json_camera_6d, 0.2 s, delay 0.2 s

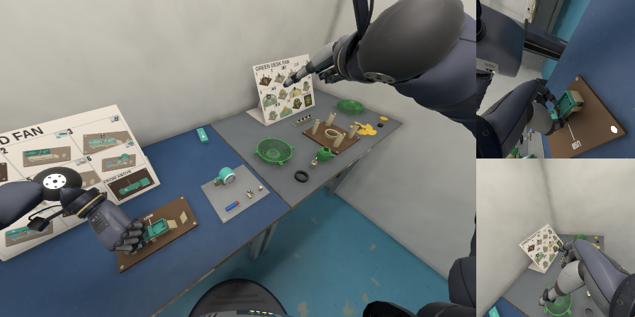R 154 -201 366, -42 -5 91, 74 -59 31, 72, tips 15 -12 123, 16 105 124, 6 43 75, -10 40 68, -22 39 62. L -264 212 439, 38 44 81, -56 -59 58, 17, tips 15 -25 124, 15 -68 125, 6 -45 63, -10 -42 56, -22 -42 51. Base. Camera 504, 0 -70 -72
{"right": {"position": [0.154, -0.201, 0.366], "rotation": [-0.521, -0.804, -0.286, 0.743, -0.592, 0.313], "gripper": 0.072, "thumb": [0.015, -0.012, 0.123], "index": [0.016, 0.105, 0.124], "middle": [0.006, 0.043, 0.075], "ring": [-0.010, 0.040, 0.068], "little": [-0.022, 0.039, 0.062]}, "left": {"position": [-0.264, 0.212, 0.439], "rotation": [-0.734, 0.678, -0.025, -0.564, -0.588, 0.580], "gripper": 0.017, "thumb": [0.015, -0.025, 0.124], "index": [0.015, -0.068, 0.125], "middle": [0.006, -0.045, 0.063], "ring": [-0.010, -0.042, 0.056], "little": [-0.022, -0.042, 0.051]}, "base": [0.000, 0.000, 0.000]}

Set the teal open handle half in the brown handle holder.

{"right": {"position": [0.145, -0.182, 0.386], "rotation": [-0.608, -0.757, -0.241, 0.659, -0.650, 0.379], "gripper": 0.049, "thumb": [0.015, 0.004, 0.124], "index": [0.015, 0.088, 0.125], "middle": [0.006, 0.043, 0.075], "ring": [-0.010, 0.041, 0.066], "little": [-0.022, 0.039, 0.060]}, "left": {"position": [-0.264, 0.212, 0.439], "rotation": [-0.734, 0.679, -0.027, -0.564, -0.588, 0.580], "gripper": 0.020, "thumb": [0.015, -0.022, 0.124], "index": [0.015, -0.071, 0.125], "middle": [0.007, -0.045, 0.063], "ring": [-0.010, -0.042, 0.056], "little": [-0.021, -0.042, 0.051]}, "base": [0.000, 0.000, 0.000]}
